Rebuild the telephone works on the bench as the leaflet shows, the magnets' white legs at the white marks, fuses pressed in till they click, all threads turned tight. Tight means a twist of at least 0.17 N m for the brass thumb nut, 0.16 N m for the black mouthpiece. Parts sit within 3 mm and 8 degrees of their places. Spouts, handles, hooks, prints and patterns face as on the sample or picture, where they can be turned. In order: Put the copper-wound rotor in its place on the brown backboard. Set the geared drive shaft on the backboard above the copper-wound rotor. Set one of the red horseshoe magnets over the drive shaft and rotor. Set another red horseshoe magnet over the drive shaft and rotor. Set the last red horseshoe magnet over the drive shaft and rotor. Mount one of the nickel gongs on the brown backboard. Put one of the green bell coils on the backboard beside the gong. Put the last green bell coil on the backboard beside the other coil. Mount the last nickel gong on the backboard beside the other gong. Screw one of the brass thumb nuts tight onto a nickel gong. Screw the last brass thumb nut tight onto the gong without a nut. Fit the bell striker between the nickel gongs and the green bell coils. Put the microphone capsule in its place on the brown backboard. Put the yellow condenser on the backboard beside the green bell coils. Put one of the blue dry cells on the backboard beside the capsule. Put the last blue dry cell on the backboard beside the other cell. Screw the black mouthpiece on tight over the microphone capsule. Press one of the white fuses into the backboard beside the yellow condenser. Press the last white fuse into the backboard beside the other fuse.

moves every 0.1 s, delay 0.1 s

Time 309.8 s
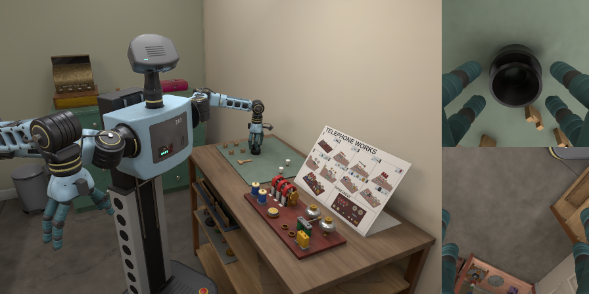C524 R421604387500600500554500584112t519434631i519566631m481566631r481434631e358570424 L549668635500600500459500409060t519538631i519462631m481462631r481538631e475598626

L500517499
L500511500
hold
hold
Lt500494500i500506500m500506500r500494500
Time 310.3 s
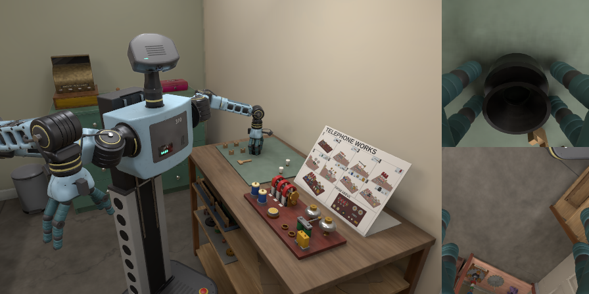C524 R421604387500600500554500584112t519434631i519566631m481566631r481434631e358569424 L549675635500600500459500409060t519538631i519462631m481462631r481538631e476600626

Lt500488500i500512500m500512500r500488500
Lt500488500i500512500m500512500
Lt500498500i500504500m500504500r500497500
Lt500495499i500509498m500509498r500492498
Lt500490497i500516496m500516496r500485496
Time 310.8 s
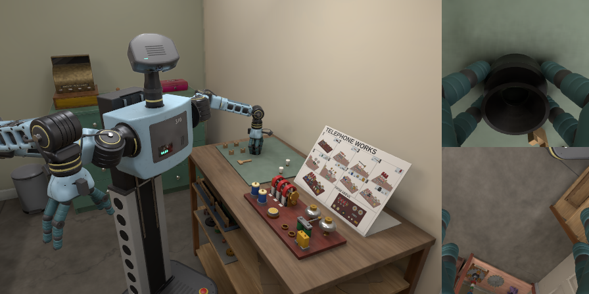C524 R421604387500600500554500584112t519434631i519566631m481566631r481434631e358569424 L549675635500600500459500409044t519530631i519470631m481470631r481530632e476600626

Lt500486496i500519494m500520494r500480494
Li500518495m500518495
Lt499489497m500518495r500483495
hold
hold
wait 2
